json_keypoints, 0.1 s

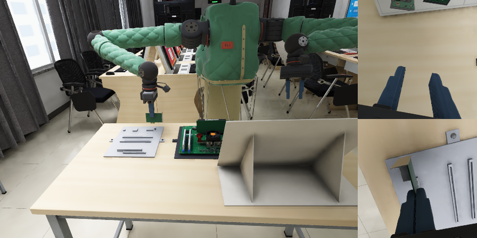R 485 -470 899, 4 -2 -100, 99 -11 4, 0. L 619 133 1006, 39 -8 -92, -38 -92 -8, 34. Base. Camera 1452 -335 1325, -90 -1 -43, 2 100 -5
{"right": {"points": [480.3, -467.3, 1019.2, 474.7, -468.7, 898.9, 495.0, -470.8, 899.7]}, "left": {"points": [571.8, 142.0, 1116.4, 608.3, 107.9, 1003.9, 628.8, 158.0, 1008.5]}, "base": [0.0, 0.0, 0.000]}

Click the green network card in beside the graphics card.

{"right": {"points": [475.8, -414.7, 1036.7, 480.1, -420.4, 916.5, 500.1, -422.5, 919.0]}, "left": {"points": [572.0, 142.1, 1116.3, 608.4, 107.9, 1003.9, 628.9, 158.0, 1008.4]}}
